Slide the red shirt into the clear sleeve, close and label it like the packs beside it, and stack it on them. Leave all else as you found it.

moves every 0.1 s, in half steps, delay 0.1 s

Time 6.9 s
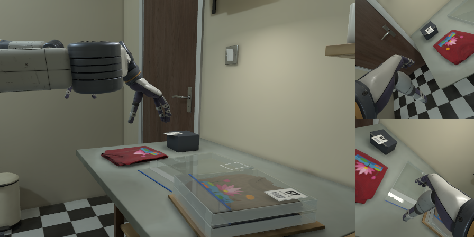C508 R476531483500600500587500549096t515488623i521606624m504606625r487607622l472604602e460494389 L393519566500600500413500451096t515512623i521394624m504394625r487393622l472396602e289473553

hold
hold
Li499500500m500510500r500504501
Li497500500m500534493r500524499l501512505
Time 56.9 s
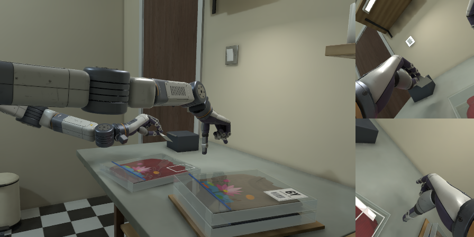C508 R533553489516599506570484569072t515487623i515606624m506543574r490540566l478539560e461505401 L482551536573547550459588477000t514459623i523448625m506448625r490458556l478459551e357536532

L539498392500494500500e567526453
L536500392500494500500e567526448
L536500392500494500500e569522442
L538502394500492500500e570522433
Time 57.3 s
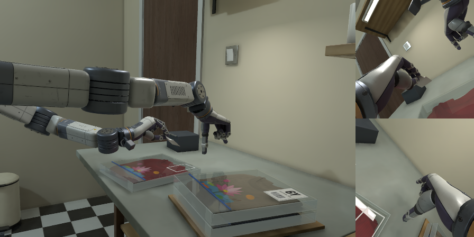C508 R533553489516599506570484569072t515487623i515606624m506543574r490540566l478539560e461505401 L489551515570547553460588475000t515459623i523448625m506448625r490457556l478459551e370541523

L538502394500492500500e570520426
L537506395500492500500e566520421
L536512397500494500500e563516417
L533516409500494500500e553512422
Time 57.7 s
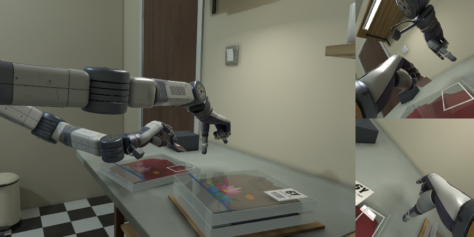C508 R533553489516599506570484569072t515487623i515606624m506543574r490540566l478539560e461505401 L497552494567547557462588473000t515459623i523448625m506448625r490457556l478459551e383545508

L525514428
L517510452500496500500
hold
hold
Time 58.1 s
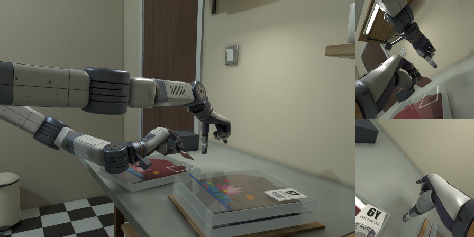C508 R533553489516599506570484569072t515487623i515606624m506543574r490540566l478539560e461505401 L501555480566547559463588472000t515459623i523448625m506448625r490457556l478459551e392547495

L499500502
hold
hold
R493502503502498501500 L502504501498504503500t504496499i499504499m500502499
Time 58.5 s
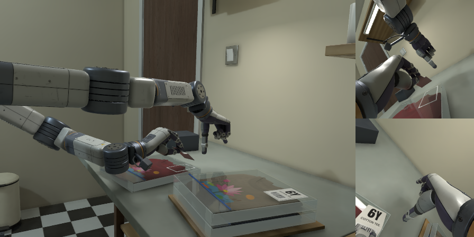C508 R533553489516599506570484569072t515487623i515606624m506543574r490540566l478539560e461505401 L501555480566547559463588472000t515459623i523448625m506448625r490457556l478459551e392547494

R488502507 L503506502497506508500t504497499
R482504510502496504500 L503508502497508512500t503498499r500500501l501500501
R478504512504496505500 L503508502496508514500t503498500i499503499m500501500r500500502
R474506514506496506500 L503512502495506511500t502498500i500502499l501501502
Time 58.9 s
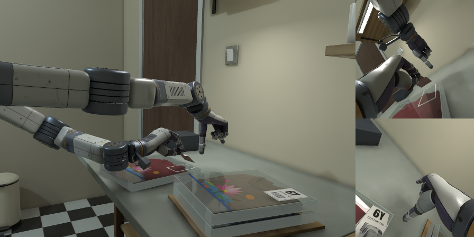C508 R530554490514599508569484571072t515487623i515606624m506543574r490540566l478539560e462506400 L502556480565552556456585472000t515460623i523449626m506448625r490458557l478459552e392547495

R472508518506494506500 L502514501496504509500r500501502
R468508520506494506500 L500514500492502512500m500501499
R468510520507494507500 L498510499487500516500t501498499l500500501
R466510519507494507500 L498508499481500521500r500500501
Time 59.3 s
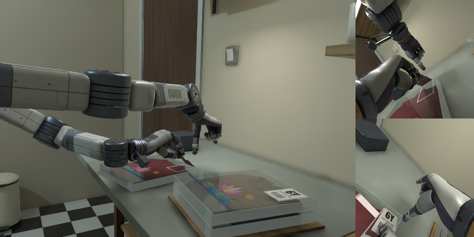C508 R524555494510599512567484572072t515487623i515606624m506543574r490540566l478539560e462507399 L502559481562559551449580469000t516461624i524448625m506448625r490459559l479460553e391547497

R470514516505494508500 L498508499479500525500l500500501e507488504
R477518514504496505500 L498508499478500526500
R486524507 L498510499478500526500
R492524502502500501500 L499512497479500529500
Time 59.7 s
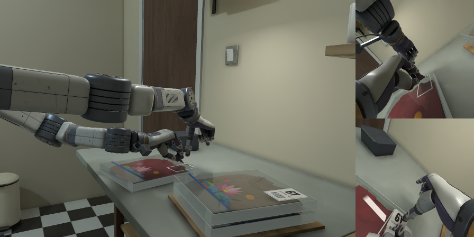C508 R519558497505599516565484574072t515487623i515606624m506543574r490540566l478539560e462509398 L501561480550576542437565459000t516461624i524448625m506448625r490458560l478460554e392545497

R497522498 L499510497480500527500
R498518499 L498508499481500526500
R500516500 L499508502484500521500
R499520502 L500504500490500512500
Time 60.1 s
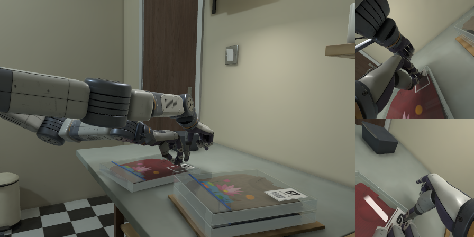C508 R518562497505598517566484574072t515487623i515606624m506543574r490540566l478539560e462511398 L500564479535588531426546451000t516461624i524448625m506448625r490458560l478460554e394544496

R500526500
R502526501
R505520503
R506514506
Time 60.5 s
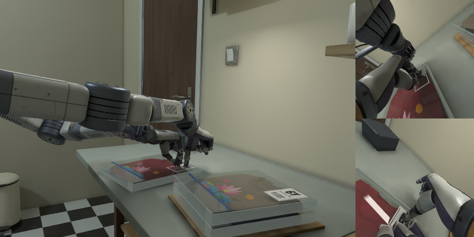C508 R518567497505598517566484574073t515486622i515606624m506543574r490540566l478539560e461514399 L500564479532591528425542450000t516461624i524448625m506448625r490458560l478460554e395543496

R507516504t501502501
Rt501504501 L502502501
Rt501506502 Lt499498499i499501499m500499500
R503514502
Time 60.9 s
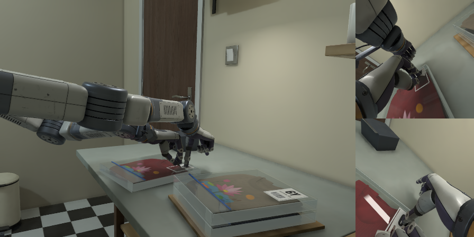C508 R519567498504599516566485574076t515483621i515606624m506543574r490540566l478539560e460514402 L500564479532591528425542450000t516461624i524448625m506448625r490458560l478460554e394543496

Rt500508503 Lt500498500i500501500m500501500
Rt500509503 Lt500499500i500501500m500501500
Rt501510503 Lt501501500i500499500m500499500
Rt501511503 Lt500504500i500497500m500497500
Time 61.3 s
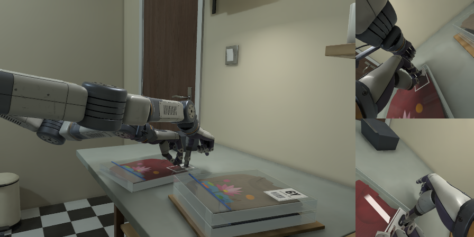C508 R519567498504599516566486574076t515483621i515606624m506543574r490540566l478539560e459514402 L500564479532591528425542450000t516461624i524448625m506448625r490458560l478460554e395543496

Rt501511504 Lt500506500i500495500m500495500
Rt501512504 Lt500507500i500493500m500493500r500500502l500500502
Lt500507500i500494500r500501504l501501503
Rt501513504 Lt499506500r500501505l501501504
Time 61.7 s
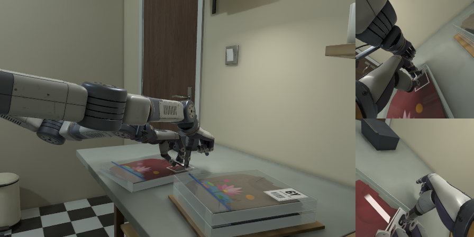C508 R519567498504599515566486574075t515484622i515606624m506543574r490540566l478539560e459514402 L500564479532591528425542450011t516467624i524441625m506441625r490459561l478460556e394543496

Rt501514504 Lt499505501r500501503
Lt498504501r500500502
Rt501514504 Lr500500501l500500501
R503514502t501515504 L495500497
